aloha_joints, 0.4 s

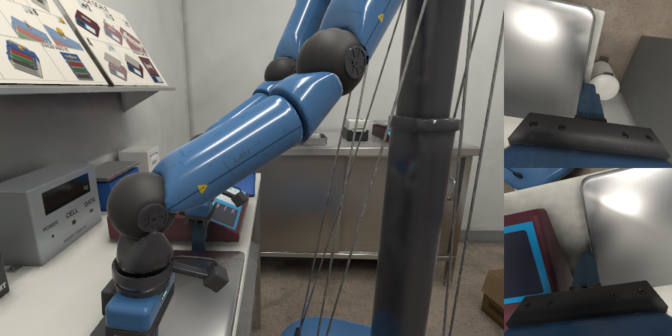R joints -39 28 40 -5 -63 55, 477 86 14, 11 0 -99, 24 97 2, 0. L joints 22 28 39 5 -63 -38, 551 385 15, 10 -5 -99, 24 97 -2, 0. Torso joints 831. Base. Camera 463 740 363, -16 -96 -25, -99 17 -1
[0.381, 0.496, 0.677, 0.092, -1.099, -0.663, 0.00, -0.681, 0.486, 0.691, -0.081, -1.096, 0.954, 0.00, 0.831, 0.000, 0.000, 0.000]

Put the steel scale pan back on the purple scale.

[0.367, 0.473, 0.714, 0.102, -1.122, -0.654, 0.00, -0.691, 0.517, 0.637, -0.073, -1.061, 0.961, 0.00, 0.831, 0.000, 0.000, 0.000]
